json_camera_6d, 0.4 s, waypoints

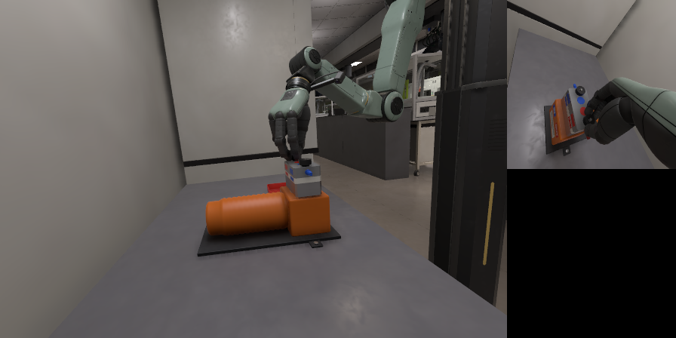R 107 -41 569, 10 98 18, -62 21 -76, 17, tips 14 39 148, 31 73 149, 8 75 150, -13 52 67. Camera 260, -10 -98 -19
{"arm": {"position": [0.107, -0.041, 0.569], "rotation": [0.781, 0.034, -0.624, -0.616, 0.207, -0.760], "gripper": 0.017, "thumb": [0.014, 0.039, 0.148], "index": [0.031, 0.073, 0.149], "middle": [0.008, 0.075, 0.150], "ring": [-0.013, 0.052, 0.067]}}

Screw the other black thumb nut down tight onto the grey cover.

{"arm": {"position": [0.106, -0.041, 0.569], "rotation": [0.776, 0.037, -0.629, -0.622, 0.207, -0.755], "gripper": 0.020, "thumb": [0.014, 0.037, 0.148], "index": [0.031, 0.075, 0.149], "middle": [0.008, 0.077, 0.150], "ring": [-0.013, 0.052, 0.067]}}
